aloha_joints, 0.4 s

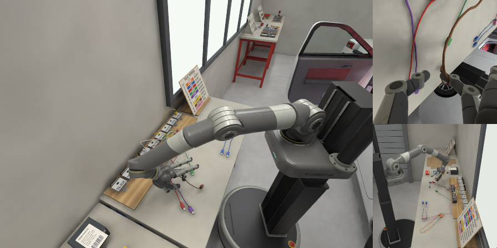R joints -22 75 -16 55 -26 108 117, 591 106 94, -57 -25 -78, -60 -51 61, 23, tips 0 -24 176, 30 125 157, 0 22 178, -30 124 157. Torso joints 894. Base. Camera 528 639 951, 4 -76 -65, -100 -4 -1
[-0.386, 1.309, -0.285, 0.967, -0.459, 1.892, 2.051, 0.15, 0.000, -0.024, 0.176, 0.030, 0.125, 0.157, 0.000, 0.022, 0.178, -0.030, 0.124, 0.157, 0.894, 0.000, 0.000, 0.000]

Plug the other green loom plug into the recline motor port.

[-0.402, 1.235, -0.313, 1.027, -0.533, 1.993, 1.977, 0.15, 0.000, -0.024, 0.176, 0.030, 0.125, 0.157, 0.000, 0.023, 0.178, -0.030, 0.124, 0.157, 0.894, 0.000, 0.000, 0.000]
